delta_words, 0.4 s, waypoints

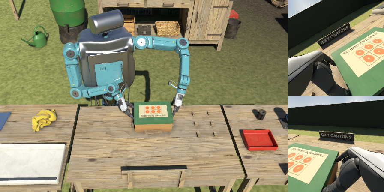R -49 1355 1257, 65 76 6, 0 8 -100, 60, tips 13 -6 123, 16 95 126, 6 44 74. L 237 1345 1281, -25 97 6, -1 -7 100, 58, tips 17 4 123, 16 -94 127, 6 -43 74. Base. Camera 1468, 2 69 72, 100 -2 0

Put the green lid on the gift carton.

R right 4 down 10 away 2 tipaway 0 open 1t506500500i502500500m500500500 L left 4 down 14 away 2 tipaway 0 open 1t501501500i503501500m500500500 B500500500
